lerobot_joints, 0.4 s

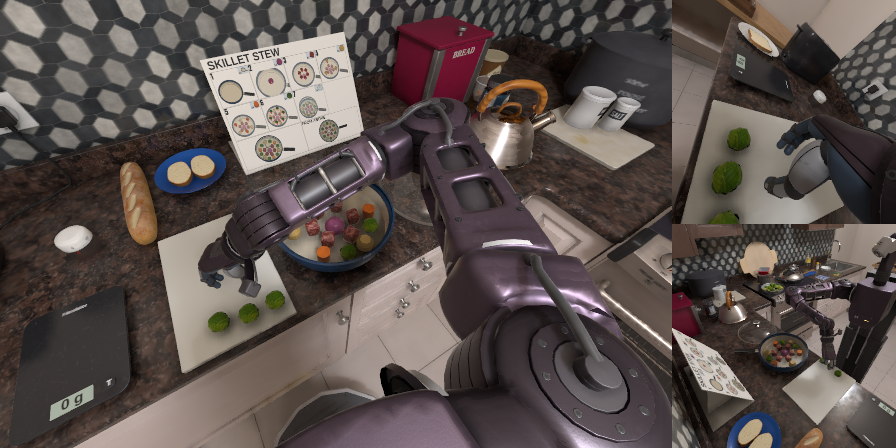R joints 88 36 -103 127 52 -52 50, 403 19 88, 0 0 -100, 59 81 0, 37, tips 12 14 104, 20 64 106, 5 65 105, -8 34 55, -18 33 50. Torso joints 729. Base. Camera 116 -40 540, 54 -30 -79, -50 -87 0
{"j1.pos": 87.6, "j2.pos": 36.1, "j3.pos": -103.1, "j4.pos": 126.8, "j5.pos": 51.6, "j6.pos": -52.5, "j7.pos": 49.8, "grip.pos": 47, "thumb_x.pos": 12.4, "thumb_y.pos": 14.4, "thumb_z.pos": 104.3, "index_x.pos": 20.4, "index_y.pos": 64.5, "index_z.pos": 105.6, "middle_x.pos": 5.4, "middle_y.pos": 64.5, "middle_z.pos": 105.3, "ring_x.pos": -8.1, "ring_y.pos": 33.6, "ring_z.pos": 55.4, "little_x.pos": -18.0, "little_y.pos": 32.8, "little_z.pos": 49.8, "t1.pos": 728.6, "forward.pos": 0.0, "left.pos": 0.0, "turn_left.pos": 0.0}

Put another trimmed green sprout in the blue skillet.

{"j1.pos": 83.5, "j2.pos": 26.5, "j3.pos": -102.5, "j4.pos": 128.0, "j5.pos": 44.4, "j6.pos": -59.2, "j7.pos": 59.4, "grip.pos": 47, "thumb_x.pos": 12.4, "thumb_y.pos": 14.2, "thumb_z.pos": 104.3, "index_x.pos": 20.4, "index_y.pos": 63.9, "index_z.pos": 105.5, "middle_x.pos": 5.4, "middle_y.pos": 64.6, "middle_z.pos": 105.2, "ring_x.pos": -8.1, "ring_y.pos": 33.5, "ring_z.pos": 55.5, "little_x.pos": -17.0, "little_y.pos": 32.5, "little_z.pos": 49.2, "t1.pos": 729.6, "forward.pos": 0.0, "left.pos": 0.0, "turn_left.pos": 0.0}
